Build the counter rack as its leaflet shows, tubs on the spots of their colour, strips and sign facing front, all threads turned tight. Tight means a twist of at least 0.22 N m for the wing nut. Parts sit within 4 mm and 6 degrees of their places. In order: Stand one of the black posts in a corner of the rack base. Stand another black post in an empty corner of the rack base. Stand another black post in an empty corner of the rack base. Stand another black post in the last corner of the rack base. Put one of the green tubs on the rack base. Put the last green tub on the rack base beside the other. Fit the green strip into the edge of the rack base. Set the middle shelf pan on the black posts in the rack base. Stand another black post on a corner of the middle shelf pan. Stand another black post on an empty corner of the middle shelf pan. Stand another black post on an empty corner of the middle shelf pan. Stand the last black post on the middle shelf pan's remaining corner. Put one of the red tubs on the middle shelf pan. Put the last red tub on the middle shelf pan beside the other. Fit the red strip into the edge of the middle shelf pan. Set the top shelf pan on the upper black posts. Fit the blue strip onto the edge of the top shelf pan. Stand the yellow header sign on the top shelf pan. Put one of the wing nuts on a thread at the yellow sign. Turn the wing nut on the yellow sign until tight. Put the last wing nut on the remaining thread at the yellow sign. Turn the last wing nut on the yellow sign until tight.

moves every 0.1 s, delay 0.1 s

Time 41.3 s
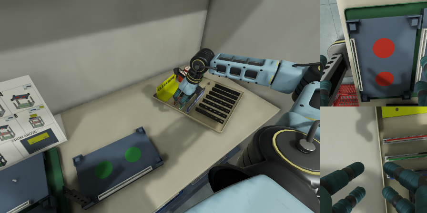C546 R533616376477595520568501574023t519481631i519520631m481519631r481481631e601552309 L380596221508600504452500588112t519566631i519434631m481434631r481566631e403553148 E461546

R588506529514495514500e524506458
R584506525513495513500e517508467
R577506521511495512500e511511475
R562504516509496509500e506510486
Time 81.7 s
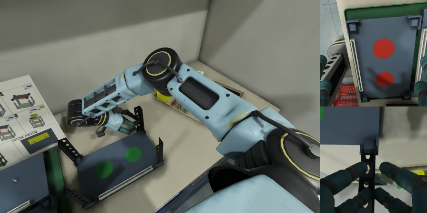C546 R475623345567566534451504587014t519485631i519515631m481507628r481493628e506550326 L380596221508600504452500588112t519566631i519434631m481434631r481566631e404553148 E461546

R501507499
R502507499
hold
hold
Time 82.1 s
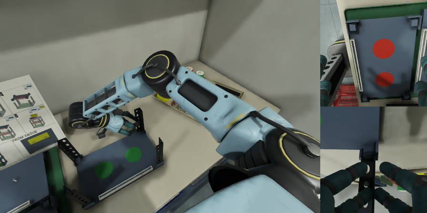C546 R475626345567566535451504587014t519485631i519515631m481507628r481493628e505552326 L380596221508600504452500588112t519566631i519434631m481434631r481566631e404553148 E461546

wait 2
Rm500491496r500509496
Rm500497499r500503499
Rt500499500i500501500m500501500r500499500
Rt500496500i500504500m500503500r500497500
Rt500494500i500506500m500505500r500495500
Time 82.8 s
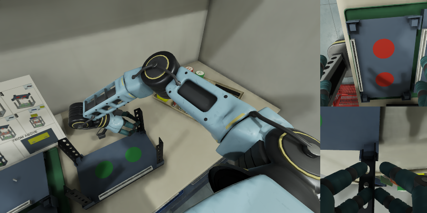C546 R475626345567566535451504587014t519485631i519515631m481507628r481492629e505552326 L380596221508600504452500588112t519566631i519434631m481434631r481566631e404553148 E461546

Rt500484500i500516500m500522502r500479502
Rt500481500i500519500m500527502r500474502
Rm500522502
hold
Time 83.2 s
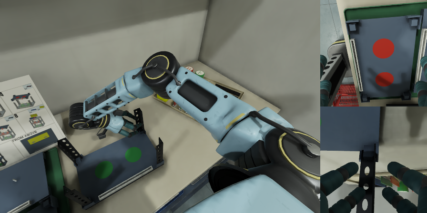C546 R475626345567566535451504587048t519467631i519531632m481528631r481472631e505552326 L380596221508600504452500588112t519566631i519434631m481434631r481566631e404553148 E461546

R501500500r500494501
Rm500503500r500497500
Rr500498500
hold
hold
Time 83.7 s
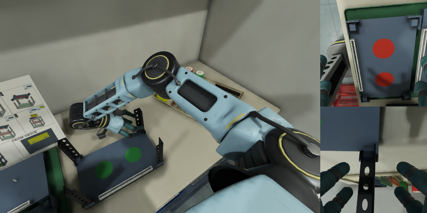C546 R475626345567566535451504587058t519463631i519537631m481537631r481463631e505552326 L380596221508600504452500588112t519566631i519434631m481434631r481566631e404553148 E461546

R501498499
R497494497
R492487494
R485475490
R480461487
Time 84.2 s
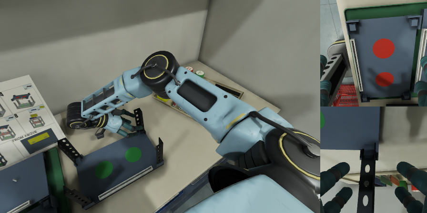C546 R473624344567566534451504587058t519463631i519537631m481537631r481463631e505552325 L380596221508600504452500588112t519566631i519434631m481434631r481566631e403553148 E461546

R479444488499502501500e492472490
R485431494498504503500e496458491
R502428510496512508500e517453503
R521431527494520513500e537457515
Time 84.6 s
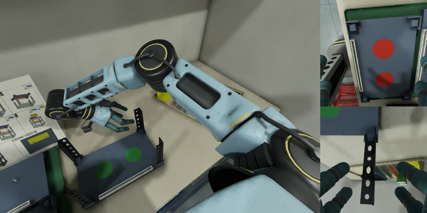C546 R468608341566568532453504588058t519463631i519537631m481537631r481463631e503544323 L380596221508600504452500587112t519566631i519434631m481434631r481566631e404553148 E461546

R538441542493527519500e556465525
R548450551494530522500
R552459555495532524500
R553467555497532524500
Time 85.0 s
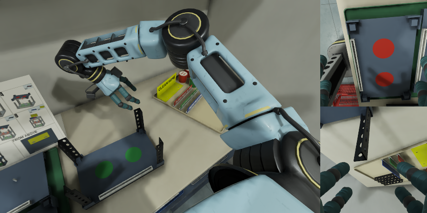C546 R477590353557581511477503597058t519463631i519537631m481537631r481463631e516532329 L380596221508600504452500588112t519566631i519434631m481434631r481566631e403553148 E461546

R553474554499533524500
R554479554502533524500
R554485554504533524500
R555491554506533523500
